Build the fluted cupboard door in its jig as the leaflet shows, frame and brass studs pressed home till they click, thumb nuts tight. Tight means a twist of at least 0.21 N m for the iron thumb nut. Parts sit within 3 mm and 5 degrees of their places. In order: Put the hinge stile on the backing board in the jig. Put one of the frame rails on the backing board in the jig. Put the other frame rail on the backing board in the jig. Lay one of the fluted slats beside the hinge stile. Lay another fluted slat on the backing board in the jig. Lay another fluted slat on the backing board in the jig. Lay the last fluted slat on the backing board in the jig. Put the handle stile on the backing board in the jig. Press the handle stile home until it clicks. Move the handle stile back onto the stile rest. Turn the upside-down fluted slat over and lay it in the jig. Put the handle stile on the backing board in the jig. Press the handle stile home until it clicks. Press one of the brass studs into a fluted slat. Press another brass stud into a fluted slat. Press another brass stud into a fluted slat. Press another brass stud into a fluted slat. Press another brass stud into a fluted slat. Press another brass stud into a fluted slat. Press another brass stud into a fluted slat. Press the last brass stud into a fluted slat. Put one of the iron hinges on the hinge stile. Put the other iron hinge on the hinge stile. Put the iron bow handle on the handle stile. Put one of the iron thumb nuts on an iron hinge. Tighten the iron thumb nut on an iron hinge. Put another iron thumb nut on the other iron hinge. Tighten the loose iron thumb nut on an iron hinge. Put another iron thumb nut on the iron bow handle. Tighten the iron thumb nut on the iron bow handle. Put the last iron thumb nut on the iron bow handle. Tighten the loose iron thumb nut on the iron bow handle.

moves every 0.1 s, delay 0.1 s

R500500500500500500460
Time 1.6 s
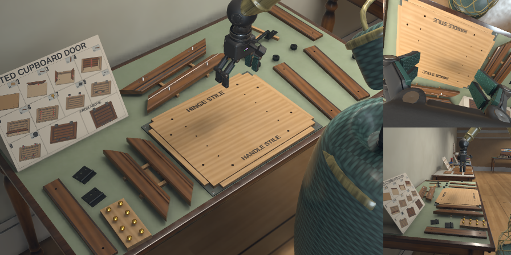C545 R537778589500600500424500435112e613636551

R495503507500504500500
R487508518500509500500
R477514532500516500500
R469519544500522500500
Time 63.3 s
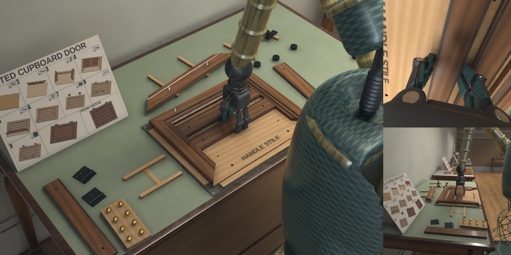C545 R538832595500600501438500578062e569658580

R527472520500483500500e545478517
R544479532500474500500e557483533
R552490538499469500500e558492539
R554497540500467500500e559498540
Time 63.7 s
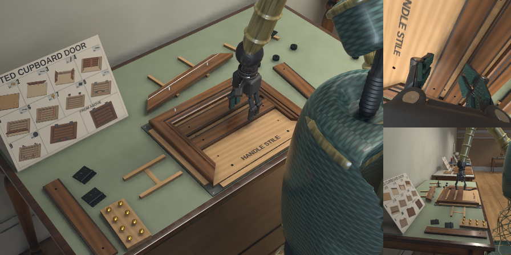C545 R552822605499600501418499558068e591651591

R554499540500467499500
R555500540500467499500
R554501540501468499500
R553500539501468499500e572510529
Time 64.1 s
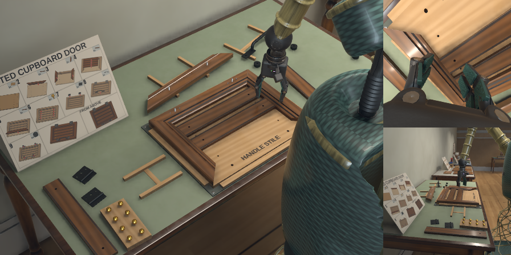C545 R576822623499600500401499511068e621653607

R552500537501469499500e581514527
R551502537501470499500e578518521
R544504533500473499500e565519515
R535506526500478499500e551518511
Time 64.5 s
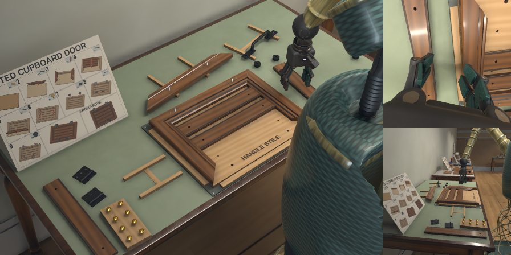C545 R598822639499600500406499465068e656660617

R524509518501485499500e528514509
R514511510501492499500
R506510505501497499500
R501507501
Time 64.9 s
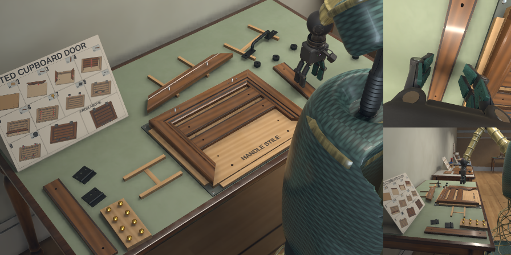C545 R608826645499600500415499447068e664666620

R500504500
R500502500
R499501500500500500500
hold
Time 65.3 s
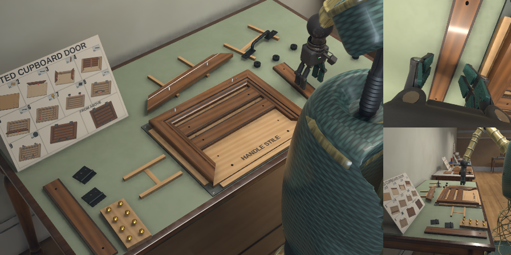C545 R608828645500600500415500447068e662666621

hold
hold
hold
R499508500
R499516500
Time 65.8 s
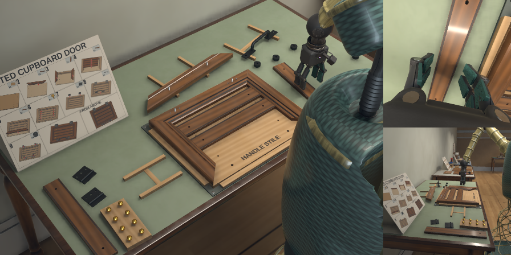C545 R608829646499600500415500447068e660667622

R500519500e487510510
R500518499
R501513499
R500508499500500500476
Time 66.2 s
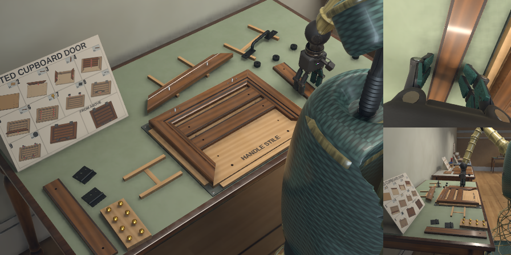C545 R608837646500600500415500447068e654670626

hold
hold
hold
R499497500
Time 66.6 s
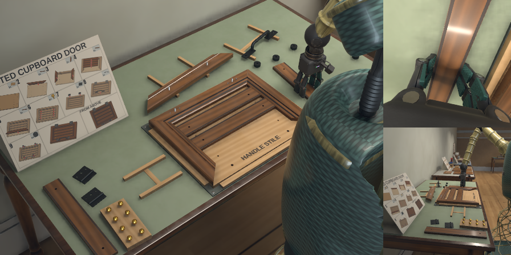C545 R608838645500600500415500447056e654671626

R499488500
R498476498500501500500
R492463489500506500500e514477479
R482458479500513500500e500470473
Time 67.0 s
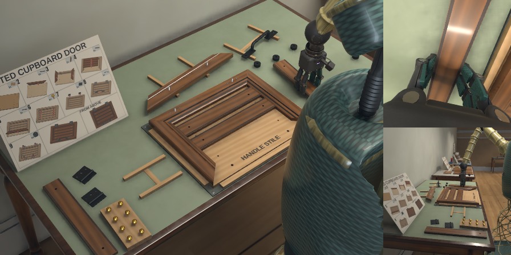C545 R607831645499600500414500449056e658665621

R470467467500521500500e469467472
R461481457500527499500e442470473
R460492454500528499500e429476474
R460498453499529501500e427482472
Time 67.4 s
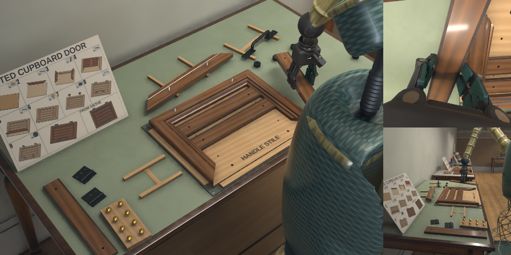C545 R593819630500600501402501481056e635651608

R460500453499529501500e429487469
R458500452499530501500e432491466
R456500451499530501500e438493463
R457500451500530501500e445496462
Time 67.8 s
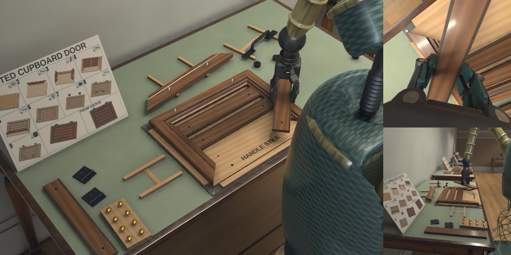C545 R575819609500600501403500526056e603646592

R459500452500529501500e452498462
R460500455499528501500e457500463
R465503460499525501500e464503468
R471506467499521501500
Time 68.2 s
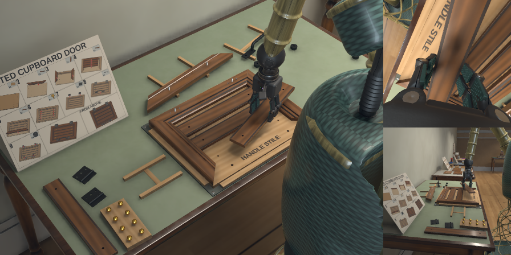C545 R558820589500600501423500564056e582646574

R479508477499514501500
R487509487499508501500
R494509494499504501500
R498508498
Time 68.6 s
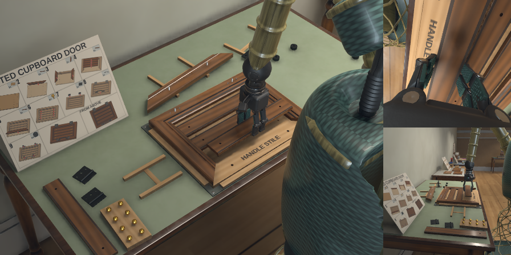C545 R550823581500600500437500578056e574649570

R500506499
R500503499
R499501500
hold
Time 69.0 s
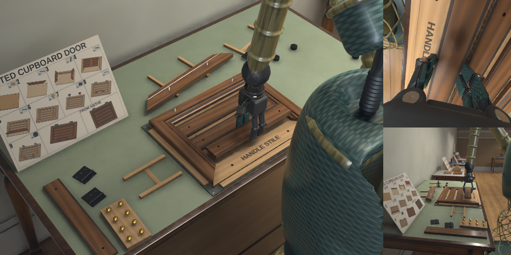C545 R550826580500600500437500578056e572651571

hold
hold
R502504501501500499500
R503508502502500498500
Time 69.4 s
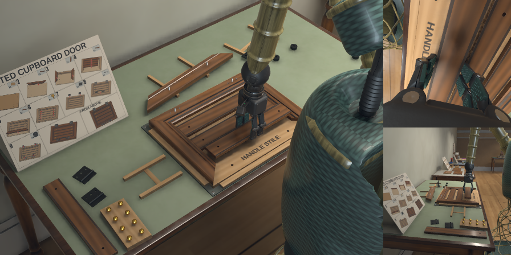C545 R550827581500600500437500578056e571651571

R501510501503500497500
R500509500502500497500
R499506499
R499503499
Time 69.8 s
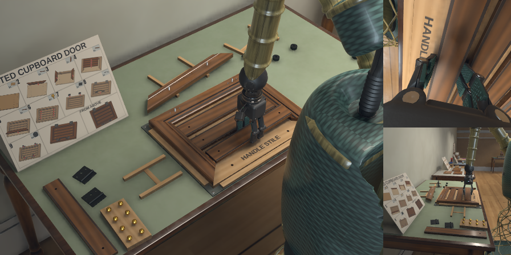C545 R550831581504600503437500578056e564655567

R498501498
R497500497
R498500498
R500501499500500501500
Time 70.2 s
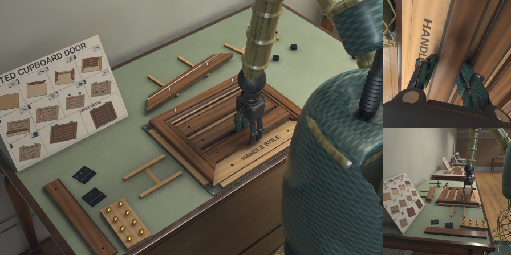C545 R549831580504600503437500578056e564655567

R500503500499500502500
R500504500498500502500
R500504500498500502500
R501503501499500502500
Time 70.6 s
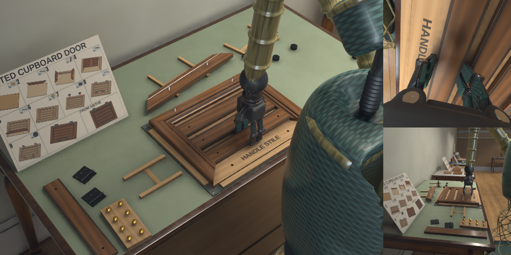C545 R549833580500600500437500578056e565656572

R501502501
R501501500
R500501500500500500500
hold
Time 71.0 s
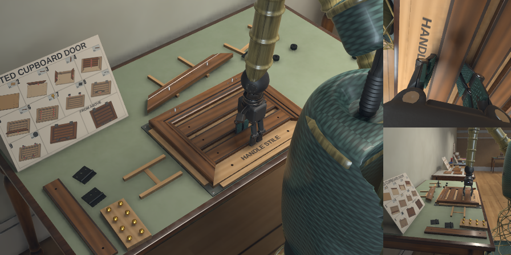C545 R550833581500600500437500578056e565657573

R501501500
hold
R500499500
hold
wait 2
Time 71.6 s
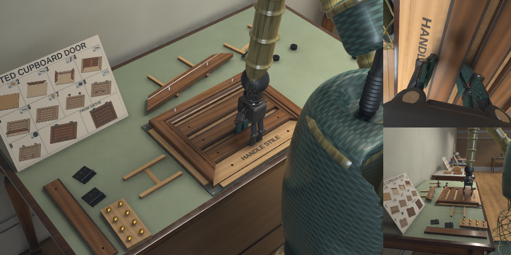C545 R550833581499600500437500578056e565657573

R500500500500500500510
R500500500500500500506
hold
hold
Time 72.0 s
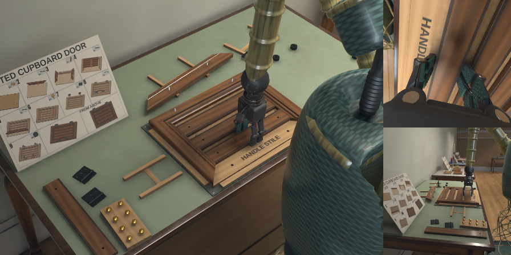C545 R550833581499600500438500578062e565657573

hold
R500495500
R500488500
R500481500
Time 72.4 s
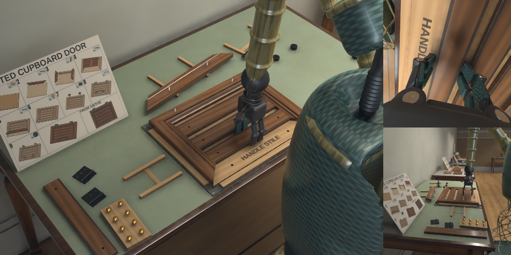C545 R550831581499600500437499578062e568655572

R501478500
R500481500
R500487499
R500493499
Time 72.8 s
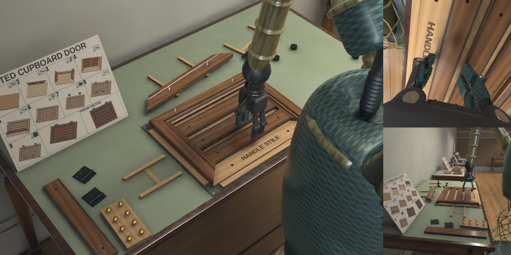C545 R550823581499600500437499578062e575648570

hold
hold
hold
B498500504
B495500513
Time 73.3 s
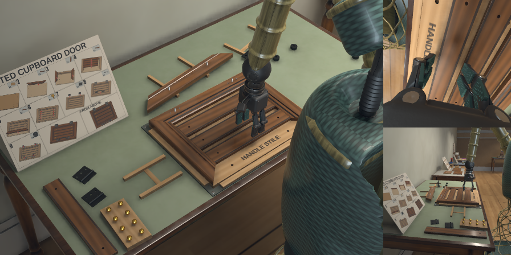C545 R550822580499600500437499578062e575648569

B492500524
R499499499 B488500535
B484499545
B481499554
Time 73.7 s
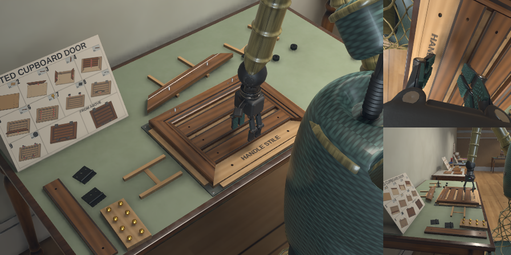C545 R544822572499600500431500573062e569648561

B479499561
R499500499 B476498567
B474498572
B473498574
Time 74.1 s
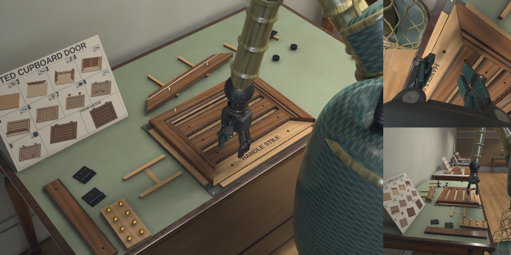C545 R533822550499600500418500558062e560648544

B472498577
B472498579
B473498577
B473498574
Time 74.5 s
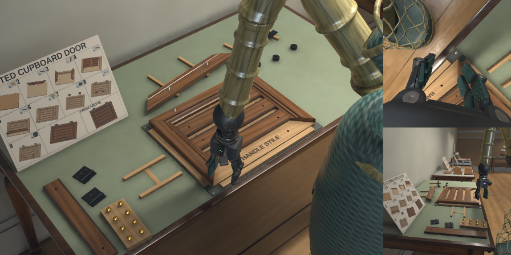C545 R526822521499600500407500537062e553648521

B475498570
B477498565
B479499557
B481499550
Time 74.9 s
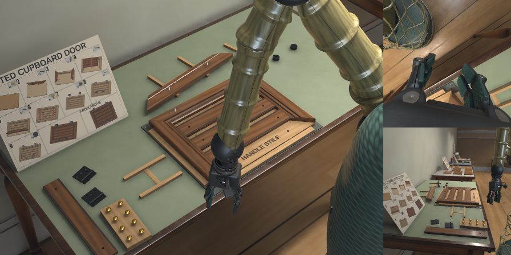C545 R526822495500600500401500517062e552648502

R501499501 B485499542
B489499533
B493499521
B496499510
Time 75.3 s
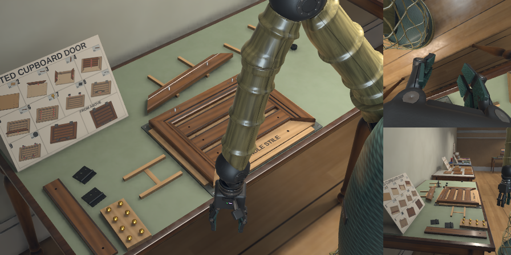C545 R528822481499600500400499505062e554648492

R500500502
hold
hold
hold
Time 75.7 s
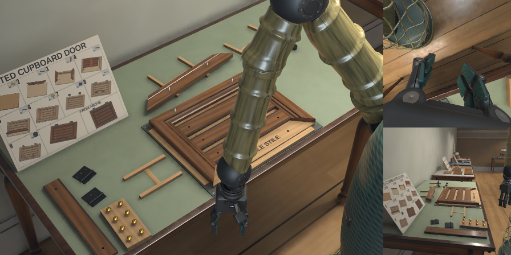C545 R528822481499600500400499504062e554648492

hold
R489494502500498500506 B500500500
R476489504500495500500
R462490506500493500500
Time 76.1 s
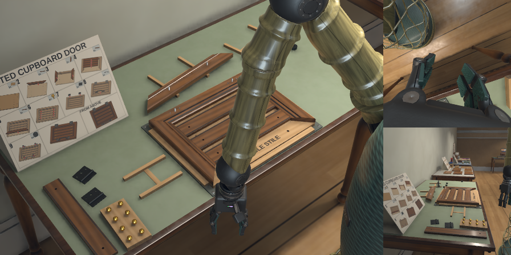C545 R525820481499600500400499502068e554647496

R452494507500491500500
R447498507500490500500e482512527
R447499508500490500500e480515526
R448499508500490501500e480516523
